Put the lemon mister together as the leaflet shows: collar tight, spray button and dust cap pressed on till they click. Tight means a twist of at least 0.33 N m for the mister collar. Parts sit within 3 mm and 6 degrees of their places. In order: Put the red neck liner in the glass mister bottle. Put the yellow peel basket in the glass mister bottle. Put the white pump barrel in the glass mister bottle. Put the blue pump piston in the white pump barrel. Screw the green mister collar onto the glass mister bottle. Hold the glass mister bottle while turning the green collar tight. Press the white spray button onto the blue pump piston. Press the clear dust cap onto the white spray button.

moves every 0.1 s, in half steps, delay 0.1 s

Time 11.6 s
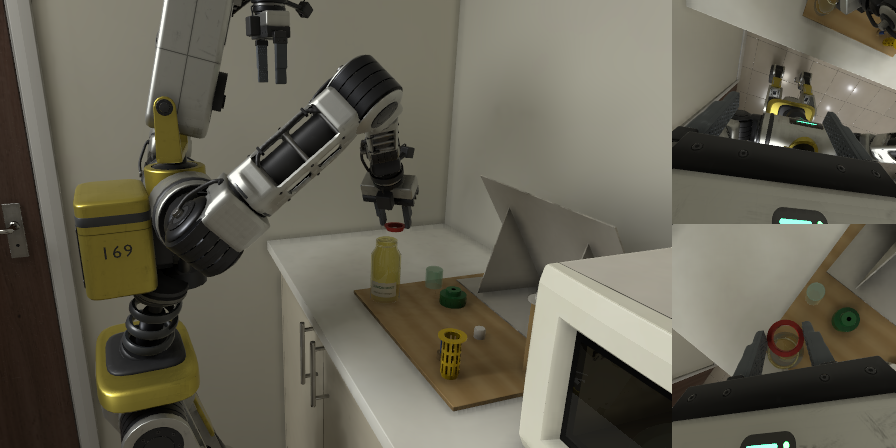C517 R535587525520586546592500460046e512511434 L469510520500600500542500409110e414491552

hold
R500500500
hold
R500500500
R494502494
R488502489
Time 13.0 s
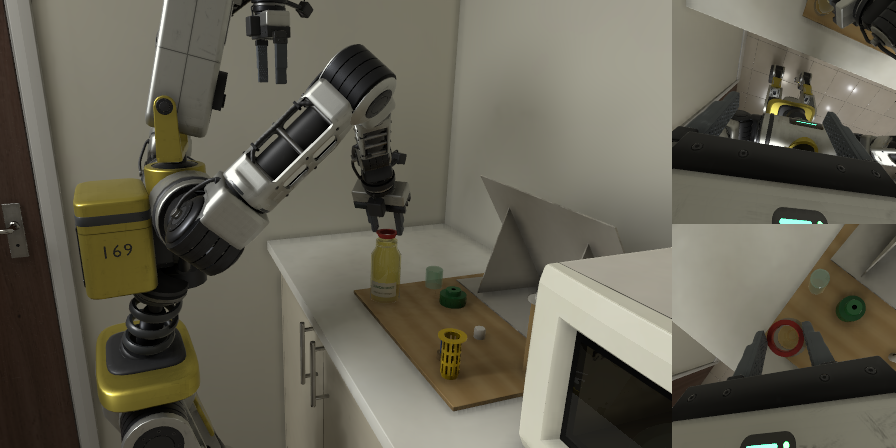C517 R531590522520586546592500460046e510508434 L469510520500600500542500409110e414490552

R500512500
hold
hold
R500500500
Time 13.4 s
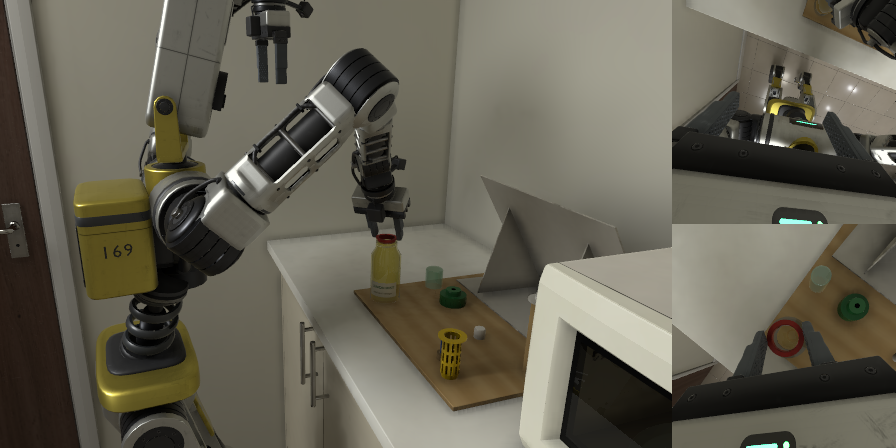C517 R531592522520586546592500460046e511509434 L469510520500600500542500409110e414490552

R500500500500500500517
hold
R500500500
hold
R501498497
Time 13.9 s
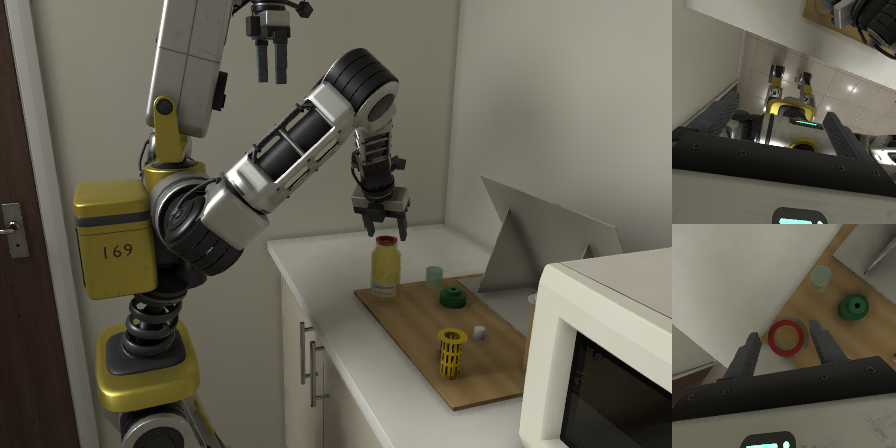C517 R531592522520586546592500460063e511509434 L469510520500600500542500409110e414490552

R504482485498502501500
R511464466498506501500
R518456440499514503500e505498429
R522460418496520505500e515514408
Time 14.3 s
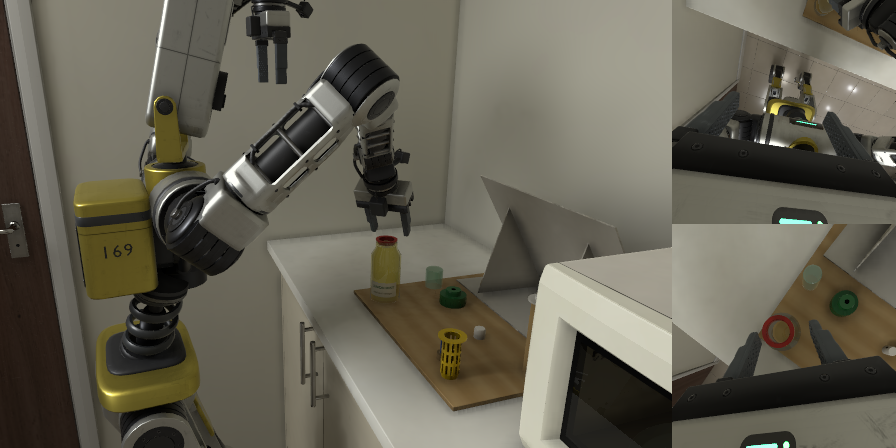C517 R533586514522587544589500455063e511508425 L469510520500600500542499409110e414490552

R528472406496526505500e516526402
R531482402496530505500e513532405
R530492401495532503500e507534411
R530500398495534503500e499536416
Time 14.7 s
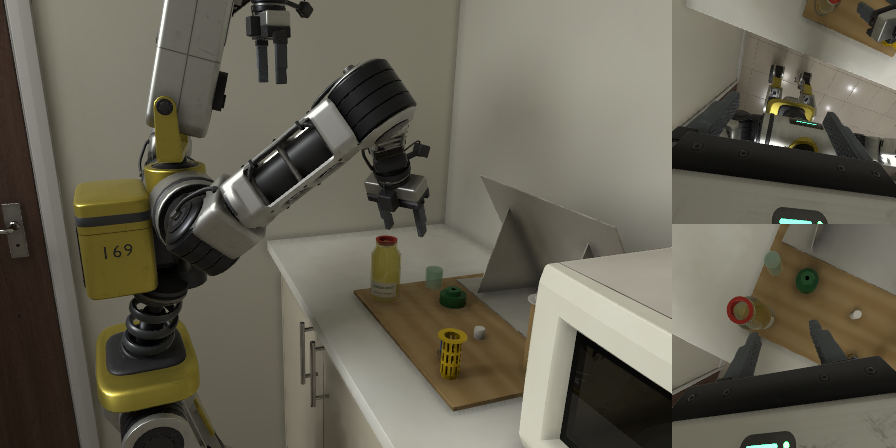C517 R539581493528589537578502437063e513514404 L469510520500600500542499409110e414490552

R530508398495534503500e499546419
R528512399495536503500e500556421
R530520401497536502500e494554427
R530526401497534499500e488556428
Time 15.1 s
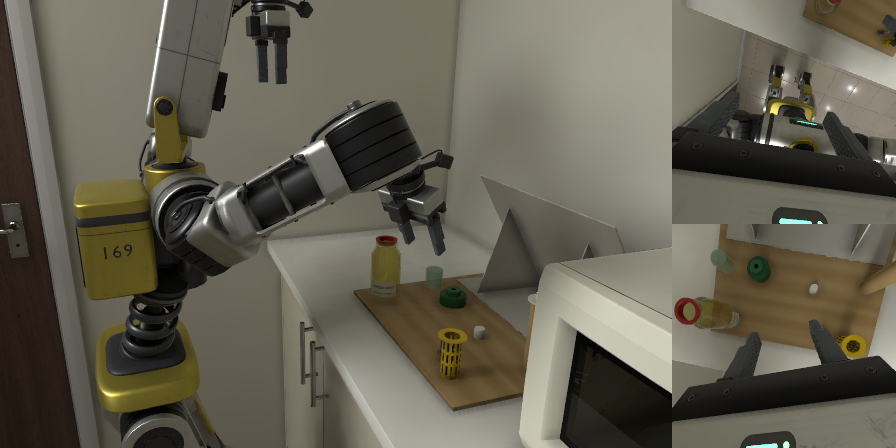C517 R545583471534590527559502419063e512526386 L469510520500600500542499409110e414491552

R528534402497534499500e486566432
R528540406497532499500e483568439
R525552416499528498500
R520560429499526498500e481558457
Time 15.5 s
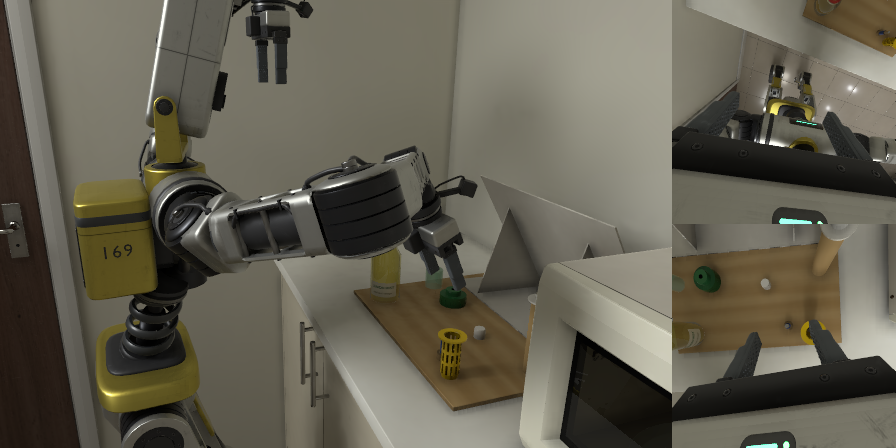C517 R551592450540590517538501407063e508540372 L469510520500600500542500409110e414491552

R512554453499518498500
R508542476499510498500
R502526492499506498500
R501510497
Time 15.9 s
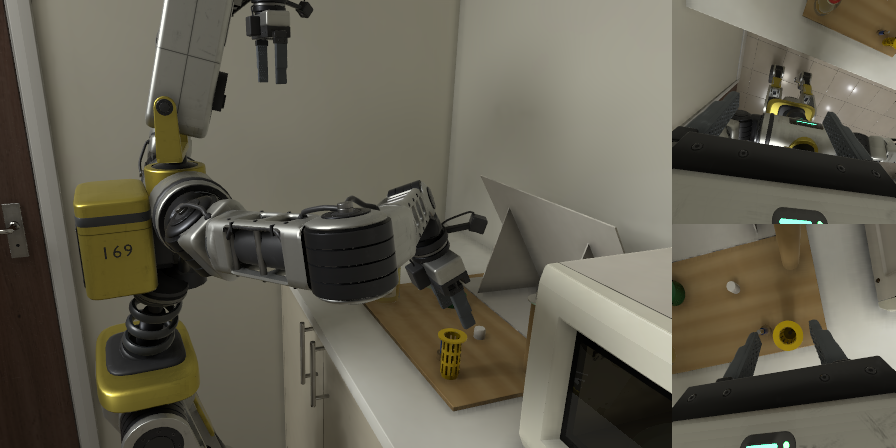C517 R553602443542590513528500404063e506546368 L469510520500600500542500409110e414491552

R500502500
hold
hold
R500520500
R500538500e506520501
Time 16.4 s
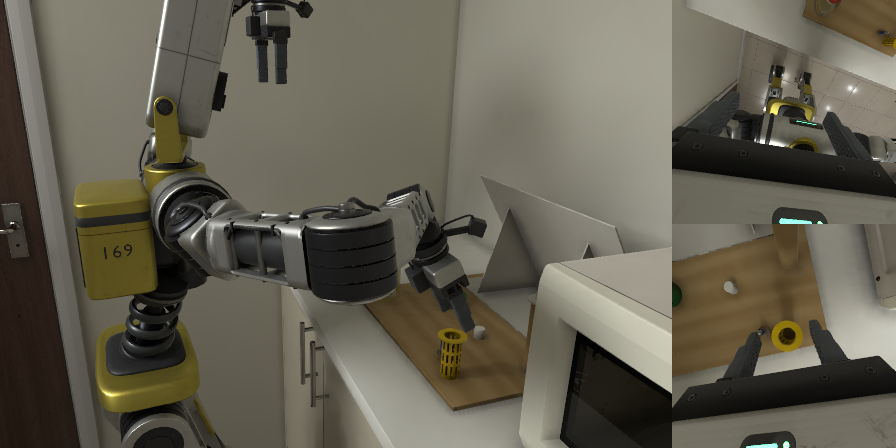C517 R553604443542590512528500404063e507547369 L469510520500600500542500409110e414491552

R500536500
R500524500
R500512500
hold
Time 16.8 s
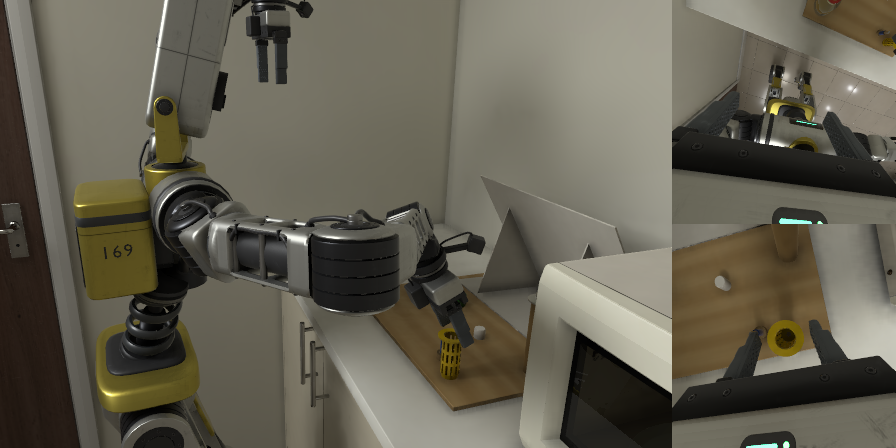C517 R553609443542590512528500404063e508550369 L469510520500600500542500409110e414491552

hold
hold
R500500500500500500479
hold
hold
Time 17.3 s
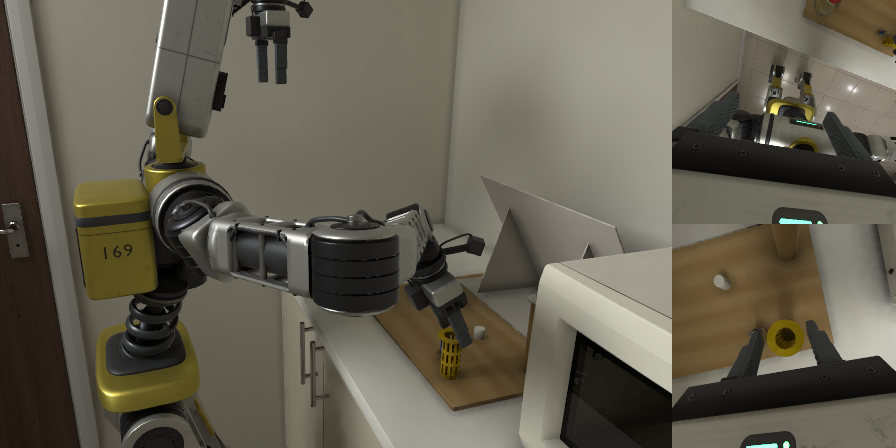C517 R553610443542590512528500404047e508550369 L469510520500600500542500409110e414491552

hold
R498486501
R499462503500498500500
R495440513500492500500
R486428529501488502500
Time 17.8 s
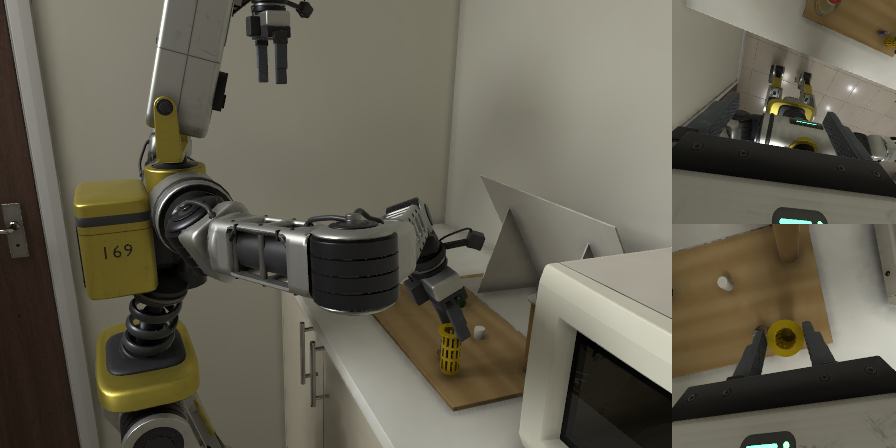C517 R553604444542590513530500404047e507548369 L469510520500600500542500409110e414491552

R476428547500484500500
R467432566500478500500
R461440579500476500500e525446548
R459448586500474500500
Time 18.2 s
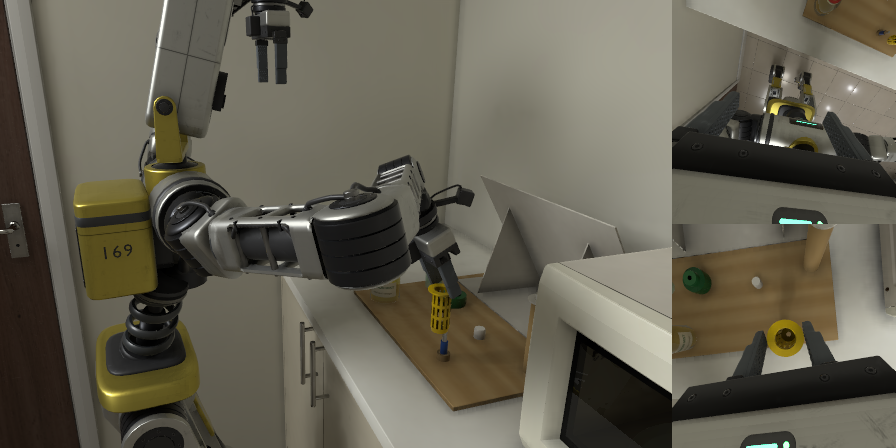C517 R547589455540590519543500410047e511539376 L469510520500600500542500409110e414491552

R459454590500472500500
R459462593501472502500
R461466596501472502500
R462470598500472500500e519460579
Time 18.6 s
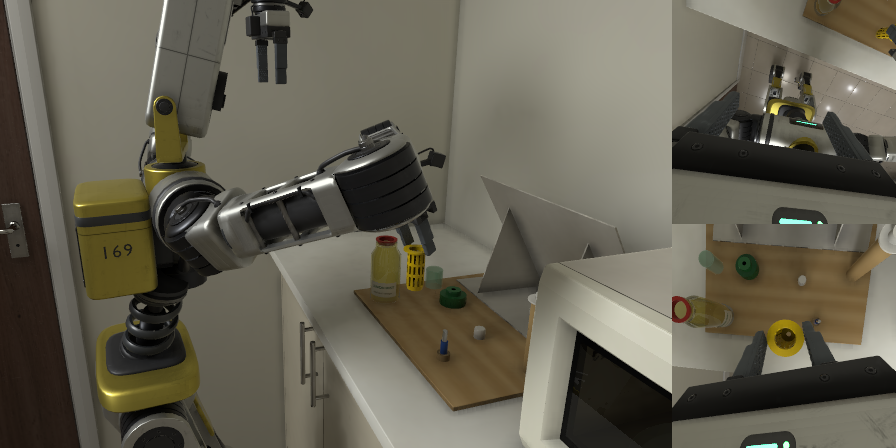C517 R538579476535590526560500420047e518530391 L469510520500600500542500409110e414490552

R463472599500472500500e514462582
R467474602502472499500e513472583
R474478602503476501500
R482480602503478501500
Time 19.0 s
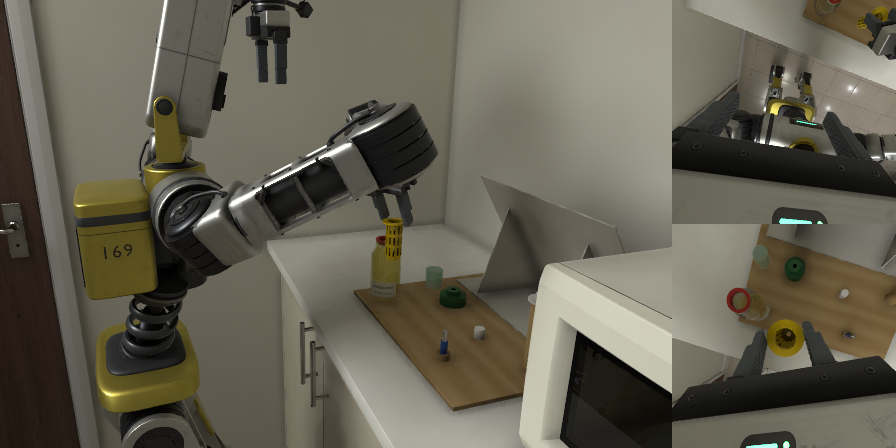C517 R530573498529590533576500435047e521523410 L469510520500600500542500409110e414491552

R490484589500482500500
R500488565500488500500
R505492540502494499500
R504496517
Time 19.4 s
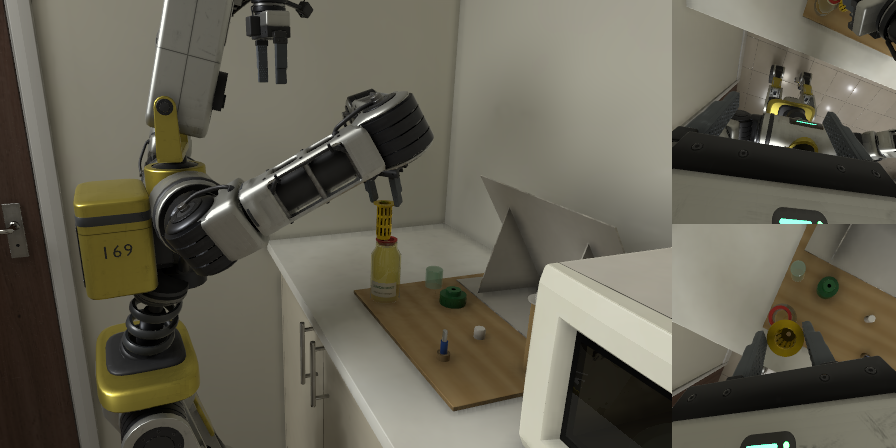C517 R529570515524590536583500444047e521522424 L469510520500600500542500409110e414491552

hold
R500500500
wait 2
R503502508
R506504516
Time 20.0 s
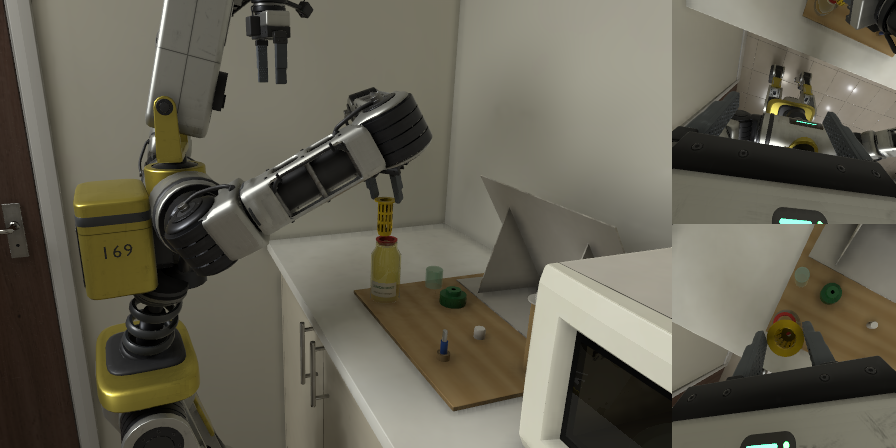C517 R529570516524590536583500444047e521522425 L469510520500600500542500409110e414491552

R506506520
R508506519
R507506514
R504508509
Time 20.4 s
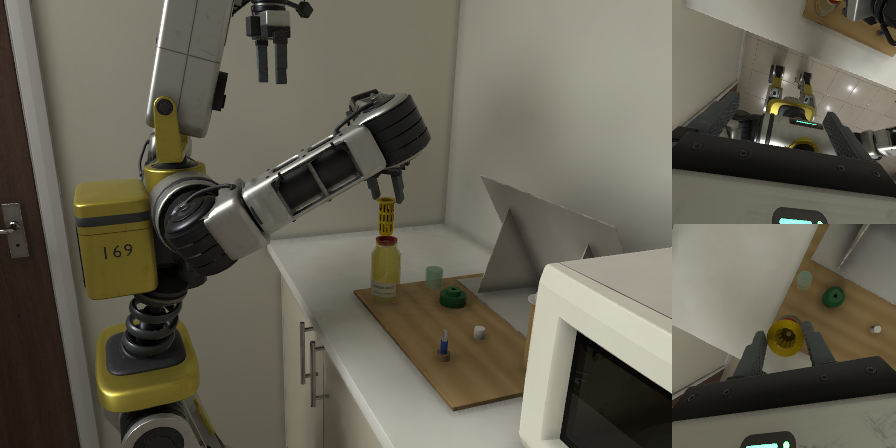C517 R531571521524590536583500444047e522523429 L469510520500600500542500409110e414491552

R501510504
R501512502
R500512500
R500516500
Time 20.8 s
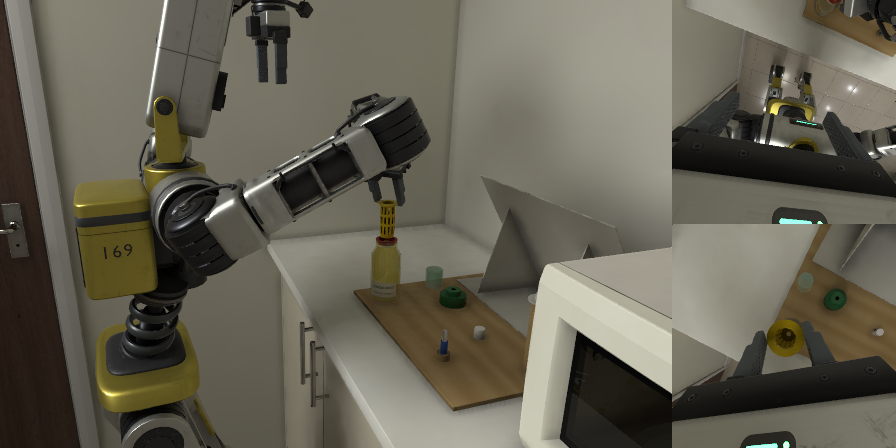C517 R531573521524590536583500444047e522524430 L469510520500600500542500409110e414491552

R500532500
R500550500e506512501
R500564500
R500568500500498500500
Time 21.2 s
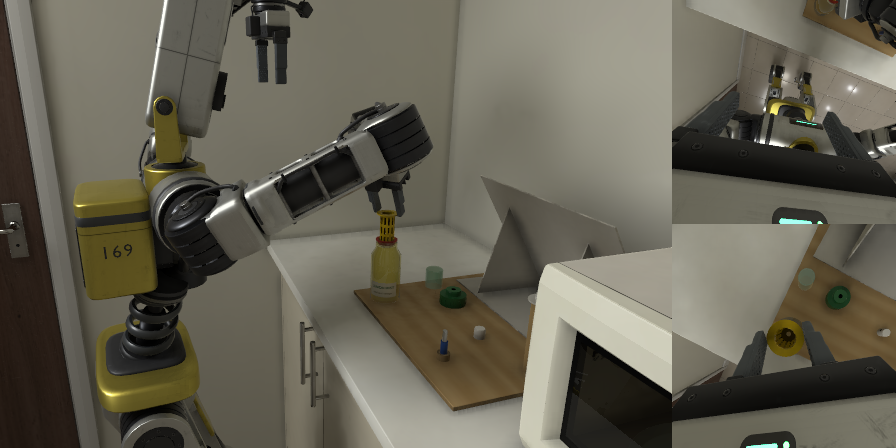C517 R531582522525590536583500444047e524527430 L469510520500600500542500409110e414491552

R499554498
R499534498
R500514500
R500506500
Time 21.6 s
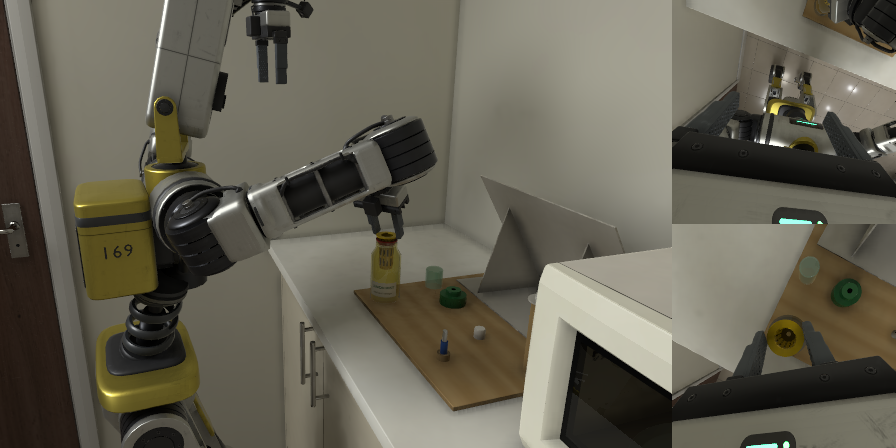C517 R531592521524590537584500445047e525531431 L469510520500600500542500409110e414491552

hold
R500500500
R500500500500500500514
hold
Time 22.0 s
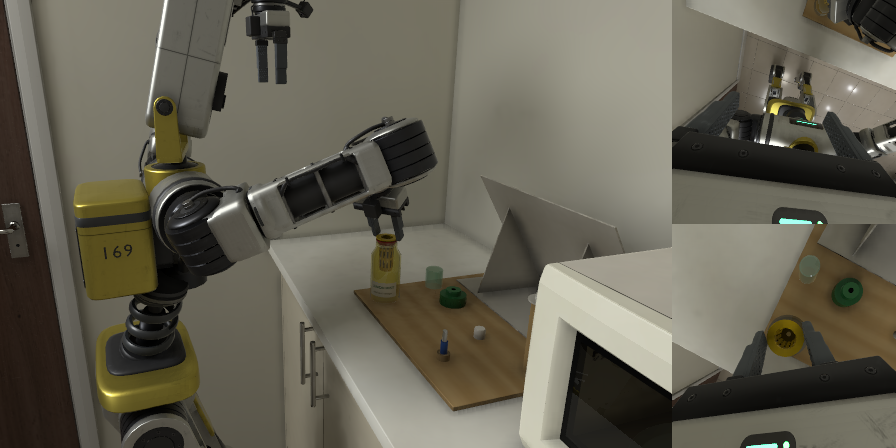C517 R531592521524590537583500445051e525531431 L469510520500600500542500409110e414491552

hold
hold
R502496499
R511480488500502500500
R523462473500506500500
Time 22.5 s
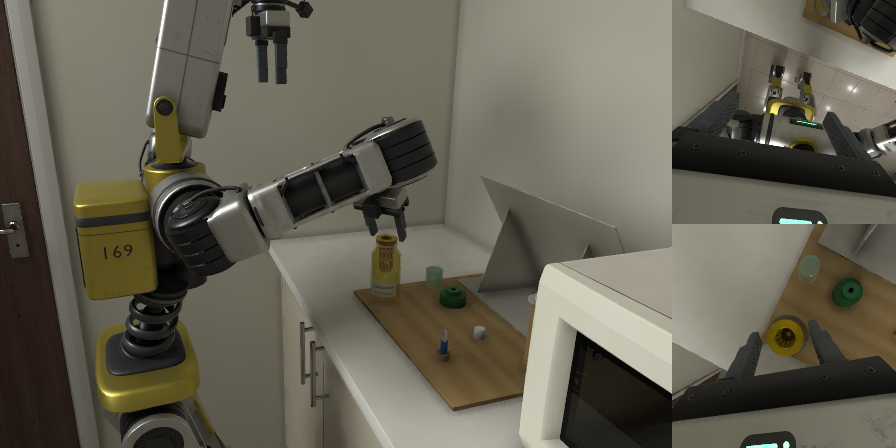C517 R532592521524590537583500445061e525530429 L469510520500600500542500409110e414491552

R537454451500510500500
R550452435500514500500
R559458427500518500500
R561466423497520499500e490490439
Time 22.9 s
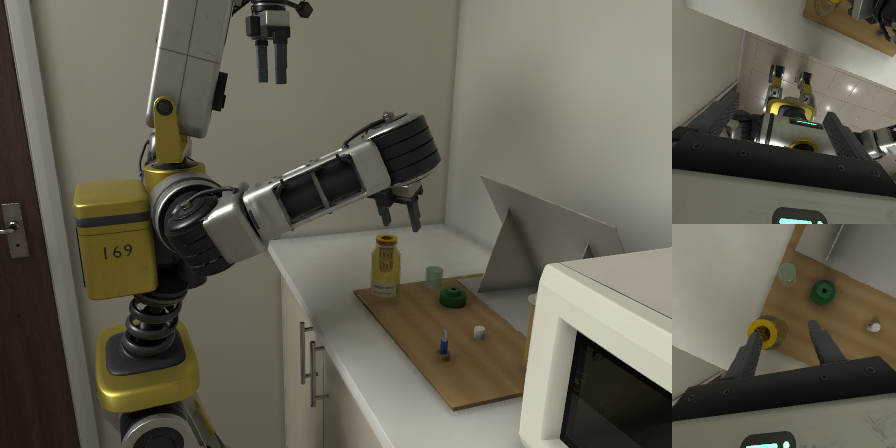C517 R541581509527590535578500438061e524528417 L469510520500600500542499409110e414491552

R565472420497522499500e489492440
R565476420499524498500e490500442
R565482418501524497500e489506445
R565486418501524497500e489508447
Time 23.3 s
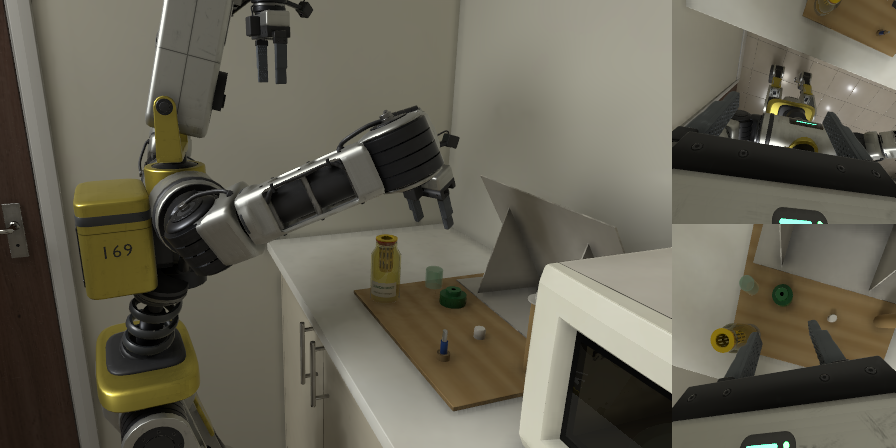C517 R555576492534590529566499425061e522528404 L469510520500600500542499409110e414491552

R566490419501524497500e489510452
R568492418501526497500e490512456
R567498417501526497500e489514459
R565502418501524497500e489516462
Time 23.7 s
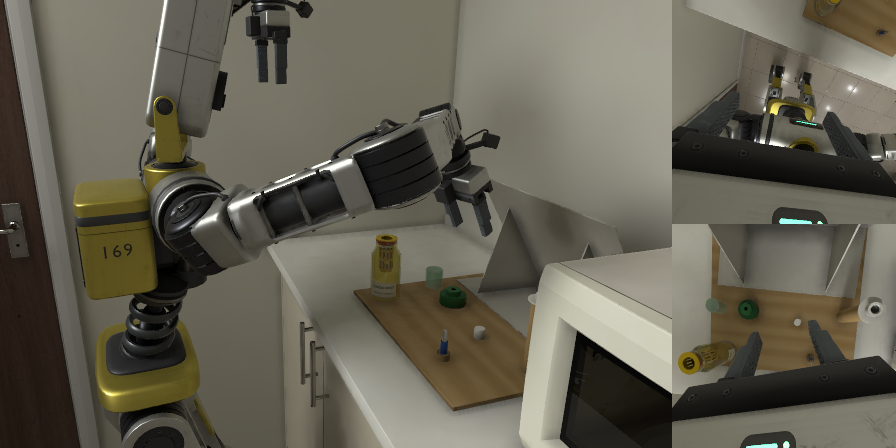C517 R569573473540589523551499414061e519531393 L469510520500600500542500409110e414490552

R565508418502522496500e491520465
R563516419502520496500e492522467
R561530423502518496500e494526470
R554540433502516496500e496524476
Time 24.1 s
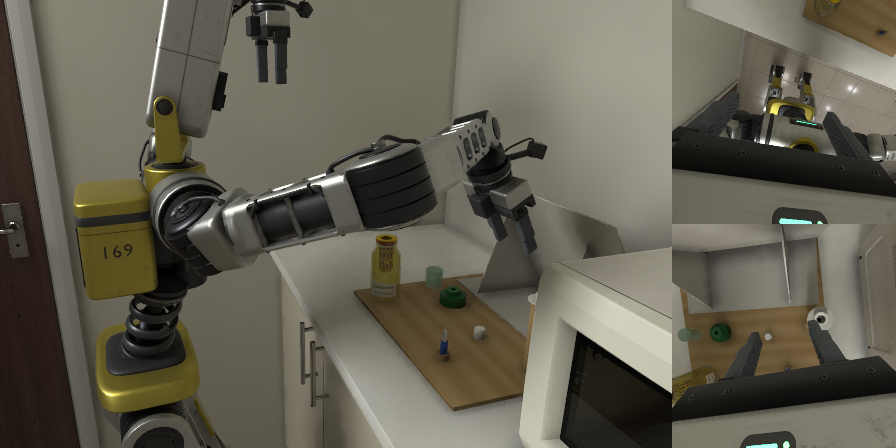C517 R583576455545587517536500407061e517536386 L469510520500600500542500409110e414490552

R535544455501512497500
R519538478502508499500
R507524493
R502510496499502498500
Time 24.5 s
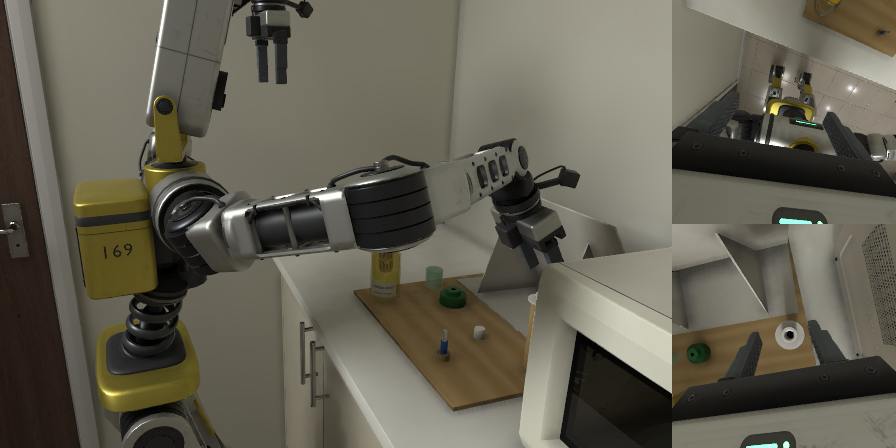C517 R590585447547587515529501404061e517539384 L469510520500600500542500409110e414490552

hold
hold
hold
R499520503500500500483
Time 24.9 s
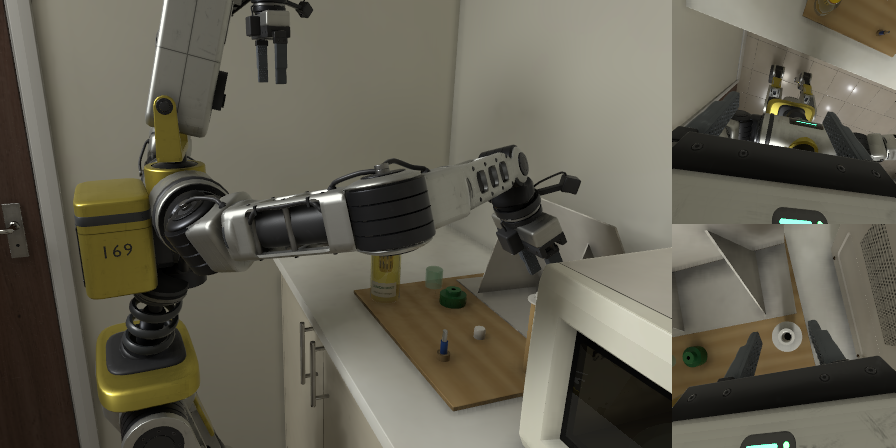C517 R590585446548586514528500404061e517539384 L469510520500600500542500409110e414490552

R498538501
R500536500
R500524500
R500512500
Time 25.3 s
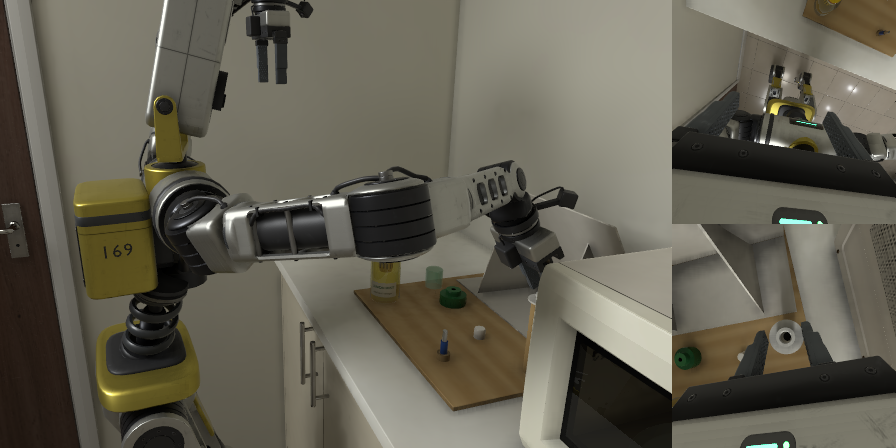C517 R590592447548586514528500404044e518542383 L469510520500600500542500409110e414490552

hold
hold
R500500500501500502474
hold
R500500500500500500500
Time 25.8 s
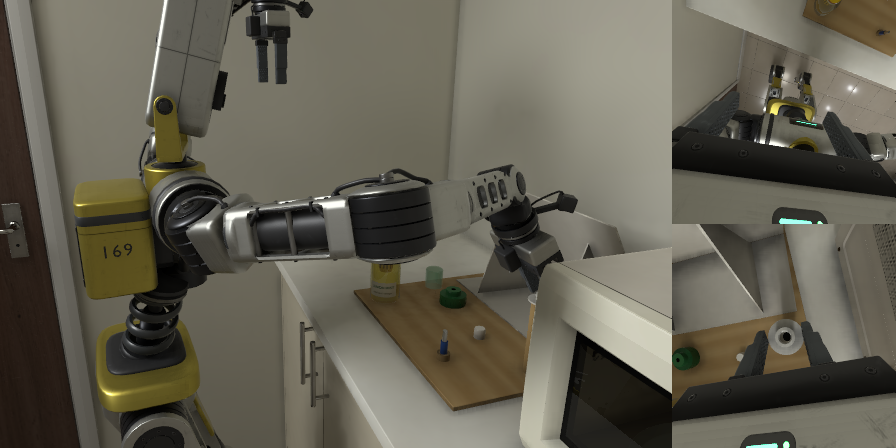C517 R590593447548587514528500404024e518542383 L469510520500600500542500409110e414490552

hold
R500496500
R500474500
R500450500
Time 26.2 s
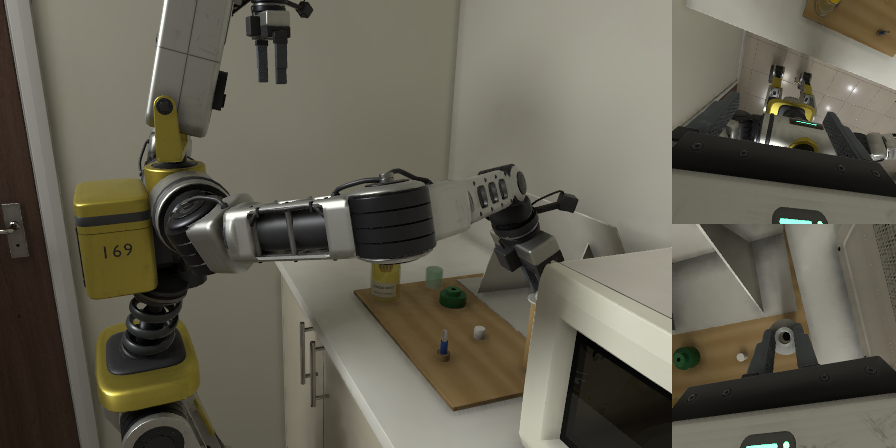C517 R590591447548587514528500404024e518541383 L469510520500600500542500409110e414490552

R500430500
R500416500
R498406501e495464513
R498400501e493458519
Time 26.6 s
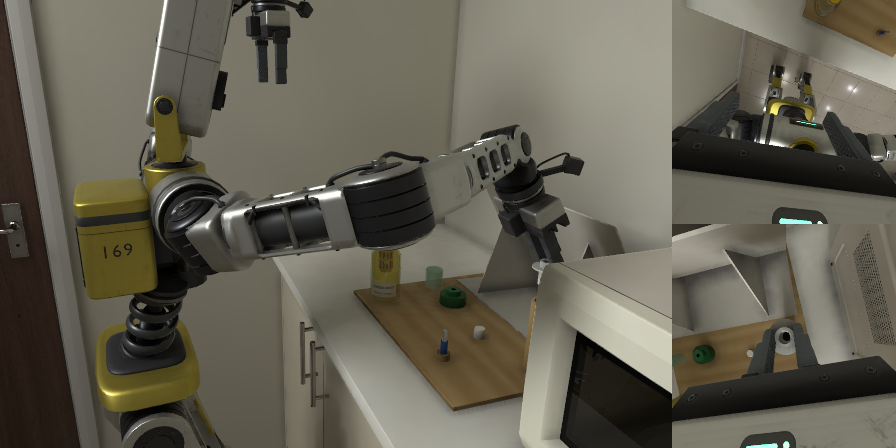C517 R590573447548587514528500404024e517536385 L469510520500600500542500409110e414490552

R498396504500498500500
R491398508500494500500
R470416523500488500500
R446436541500484500500
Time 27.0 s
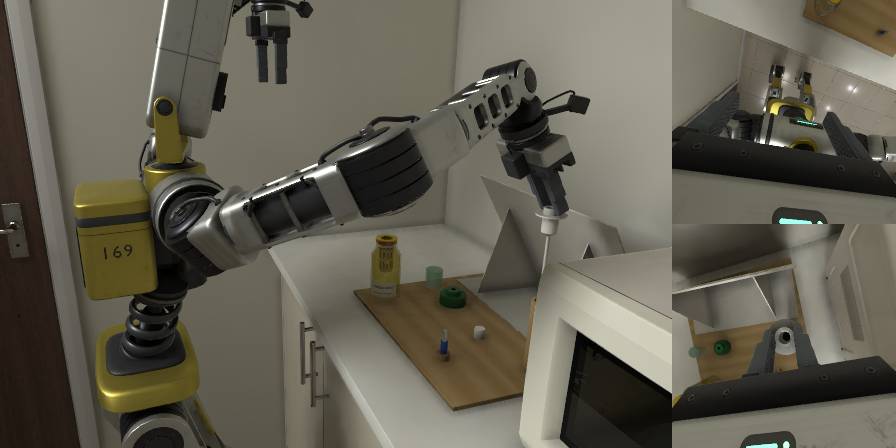C517 R587552449547587517533500406024e515528389 L469510520500600500542500409110e414491552

R430460557500480500500
R419482566500476500500
R418496567500474500500e494486502
R419504569500474500500e494486506
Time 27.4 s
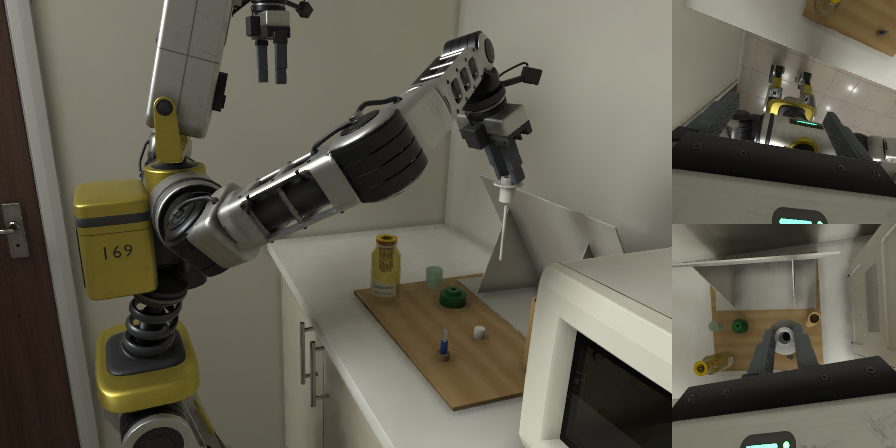C517 R570546463544586524549500413024e514524390 L469510520500600500542500409110e414491552

R420510571501474502500e501490512
R421512572501472502500e504492517
R423516571500472500500e506490523
R424516573500472500500e507490529
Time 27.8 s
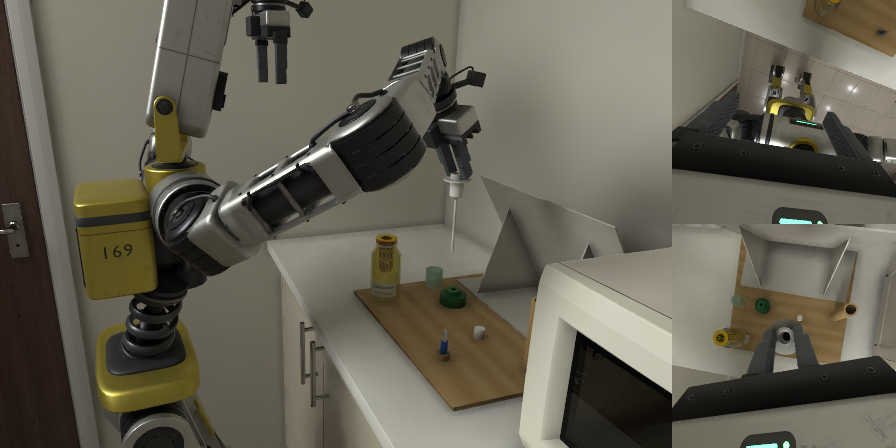C517 R553549479538586533566500425024e514522394 L469510520500600500542500409110e414491552

R426516576501474502500e508486538
R431516580501474502500
R438514583500476500500
R445510583500480500500
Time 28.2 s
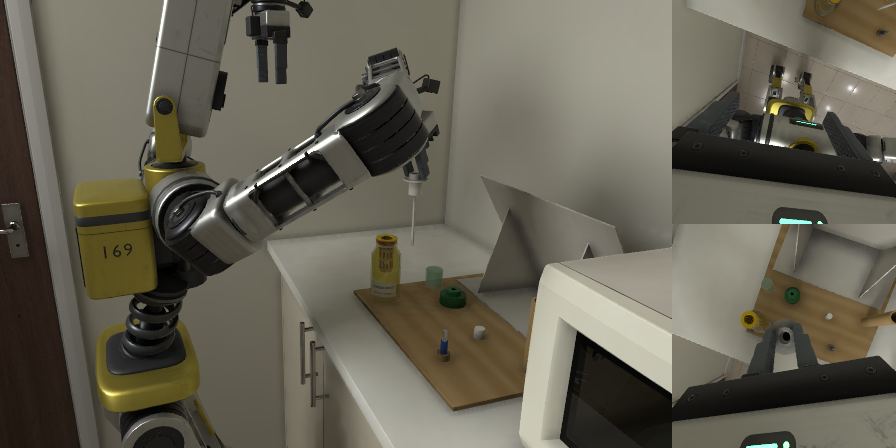C517 R537552496531587539579500439024e517519404 L469510520500600500542500409110e414490552

R462506569500486500500
R480502549501492502500
R493498526
R498498508502498499500
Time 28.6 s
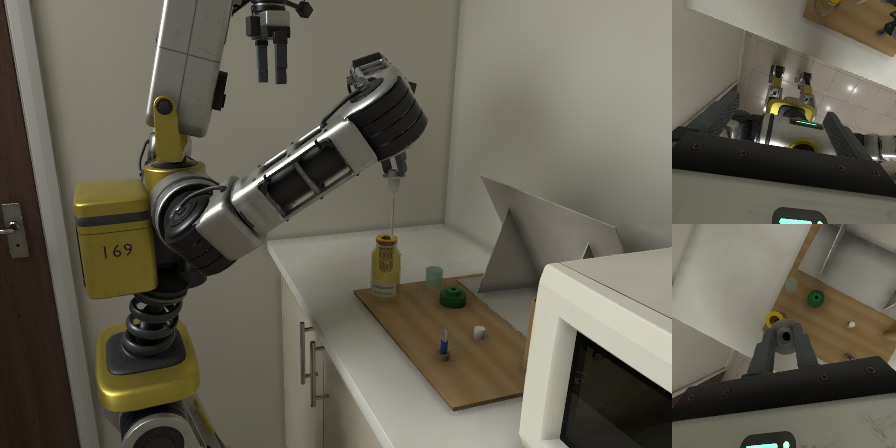C517 R532553507527587541583500444024e518517414 L469510520500600500542500409110e414490552

hold
R500500500500500500500
hold
hold
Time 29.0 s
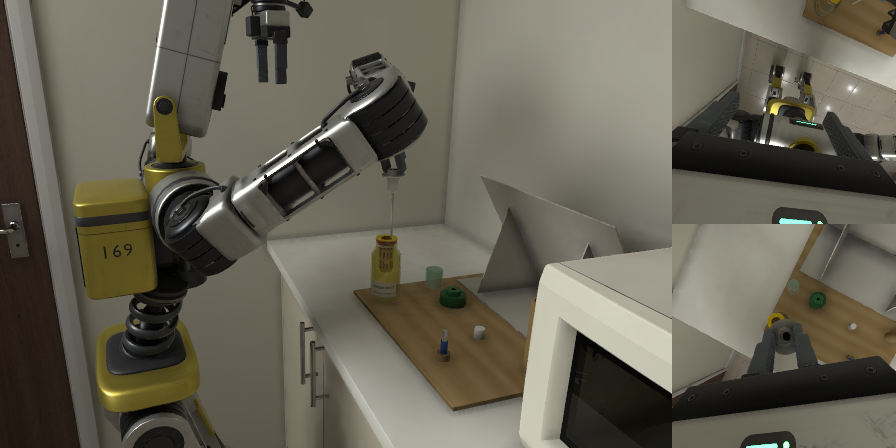C517 R532553508528587542583500445024e518517414 L469510520500600500542500409110e414490552

R499502520
R497502538
R496504548e494490545
R496506548
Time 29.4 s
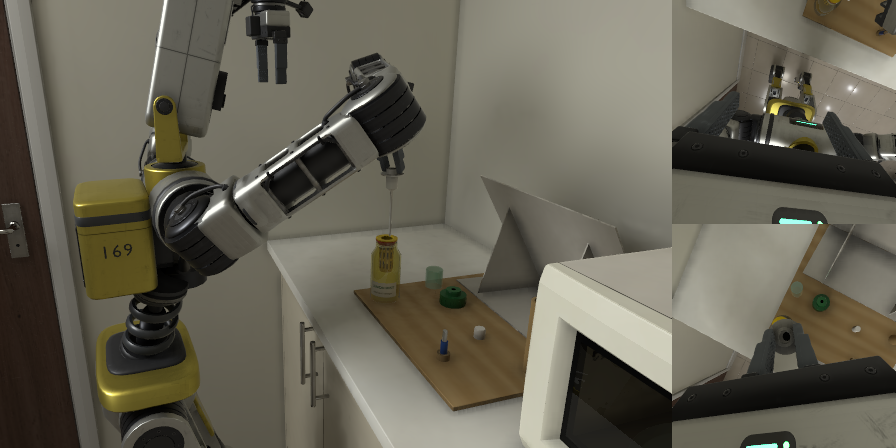C517 R531553515527587541583500445024e517516420 L469510520500600500542500409110e414491552

R497510538
R498514526
R502516513
R501524504
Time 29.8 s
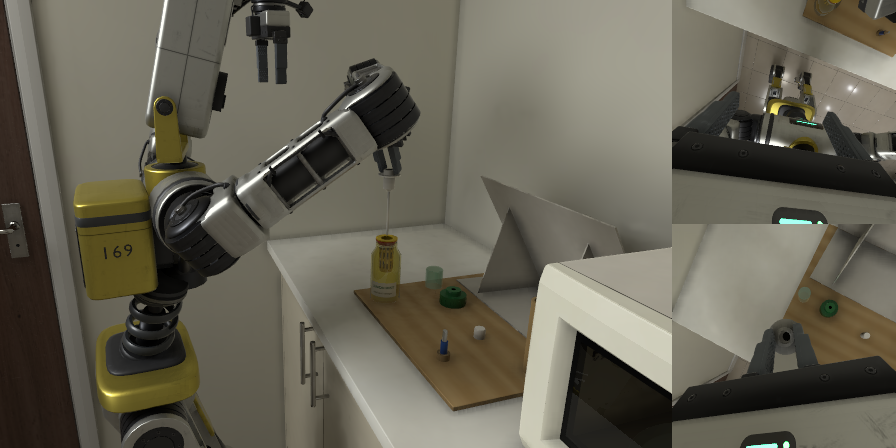C517 R531556521528587542583500445024e517516426 L469510520500600500542500409110e414491552

R498550501
R500576500
R500580500
R500570500
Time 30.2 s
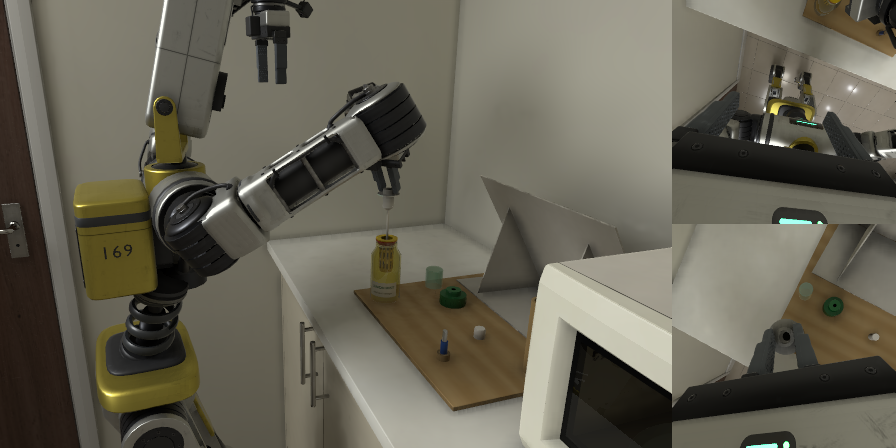C517 R531570521528587542583500445024e520521426 L469510520500600500542500409110e414491552

R500556500
R499544498
R499538498
R500536500e503506505
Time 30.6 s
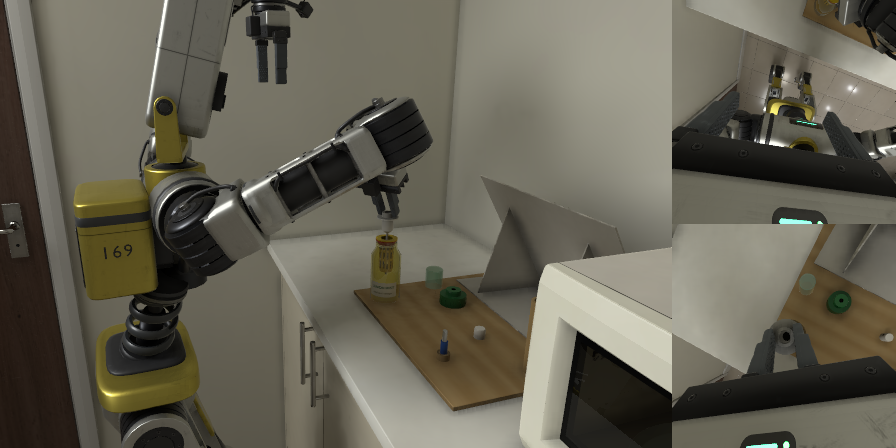C517 R531581521528587542583500445024e523525427 L469510520500600500542500409110e414491552

R500538500
R499538498
R500532500
R500524500
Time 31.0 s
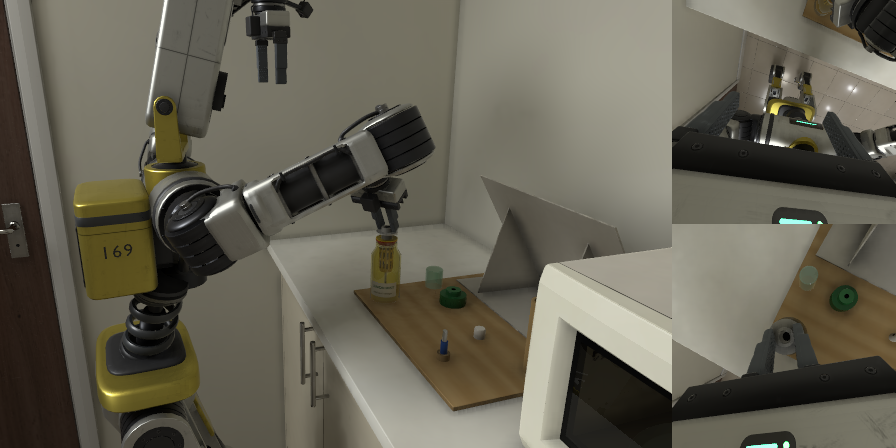C517 R531589521528587542583500445024e524527428 L469510520500600500542500409110e414491552

hold
hold
R500500500
R500500500
R500500500500500500514
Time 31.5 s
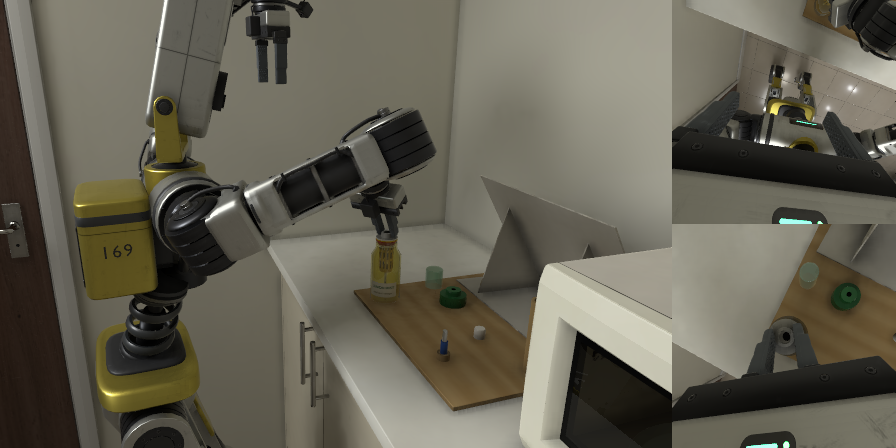C517 R531590521528587542583500445024e524528428 L469510520500600500542500409110e414491552

hold
hold
hold
R501496497
R504482488500502500500
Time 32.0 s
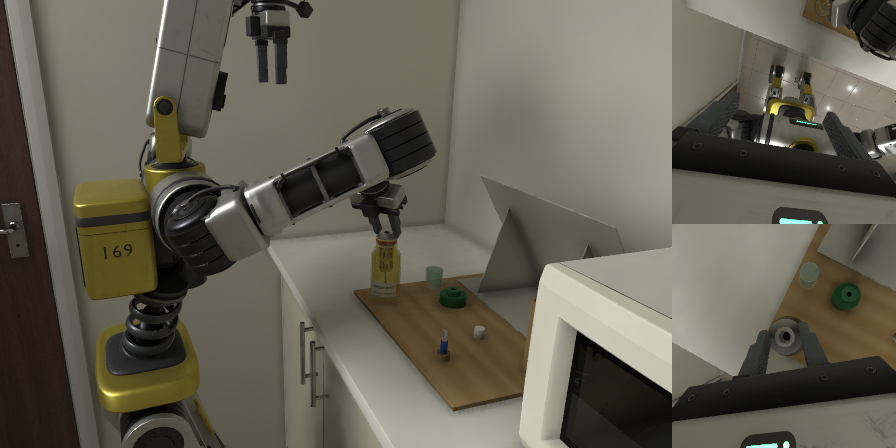C517 R531590521528587542583500445038e524527428 L469510520500600500542500409110e414491552

R510468472500504500500
R520470443498508501500
R530482415497514502500
R533498403496520505500e492500416
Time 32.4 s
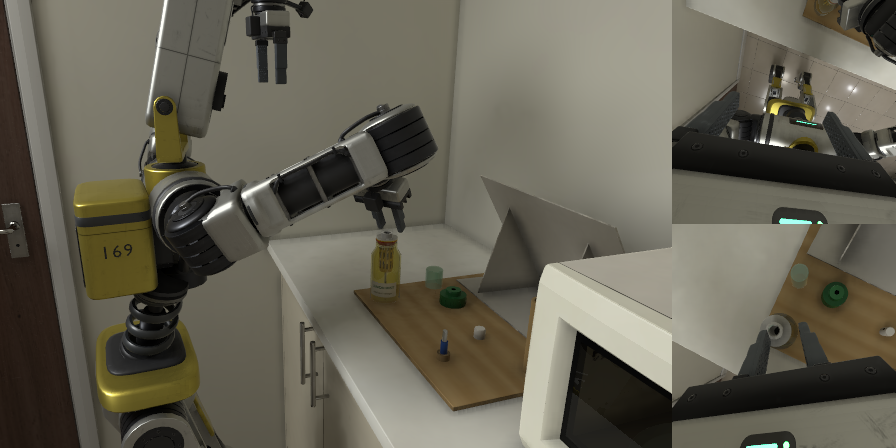C517 R534585512529587540581500441038e523526416 L469510520500600500542499409110e414491552

R534510400496522505500e489504419
R533516403497522502500e488514421
R533522403497524502500e486520422
R535530404497524502500e484524426
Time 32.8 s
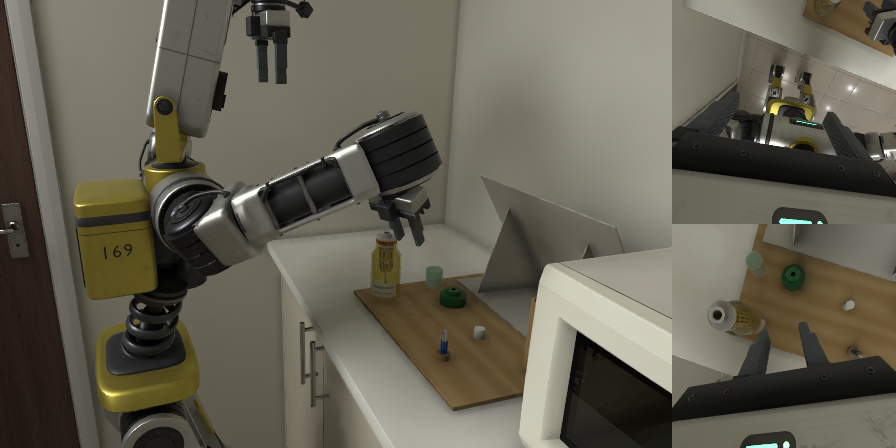C517 R541587490533588533570501428038e520529398 L469510520500600500542499409110e414491552

R533534406497524502500e482528430
R531540409497524502500e481534436
R529548413498522501500e480538441
R527560422498520501500e481538447
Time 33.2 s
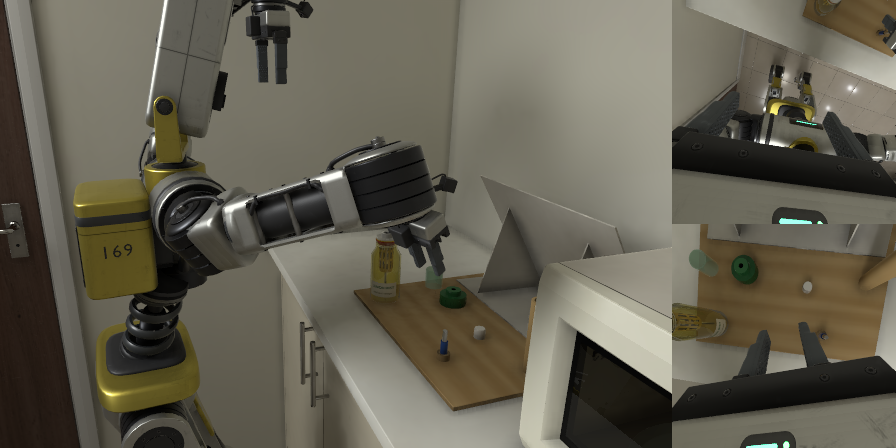C517 R548595469537590525556501417038e516536383 L469510520500600500542499409110e414491552

R523564434498518501500e486538461
R514558457497512499500e495538479
R507544478497508499500e502532489
R503526493
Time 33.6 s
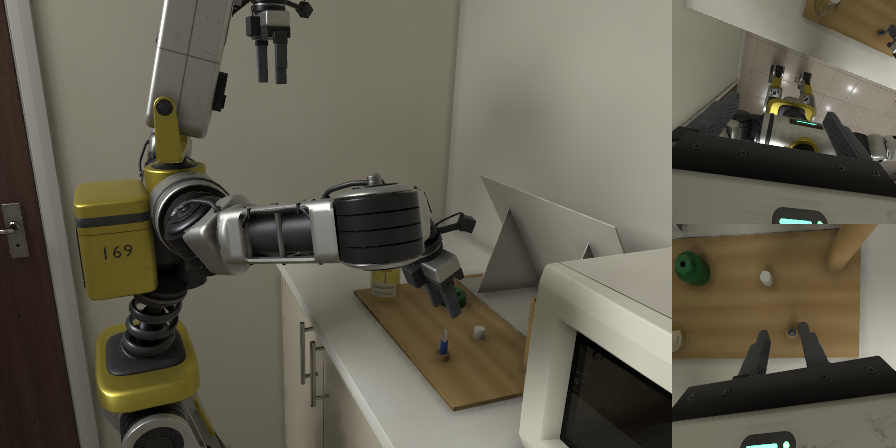C517 R552608457539590520546500411038e514544377 L469510520500600500542500409110e414491552

R502510499500502500500
hold
hold
R500522500500500500490
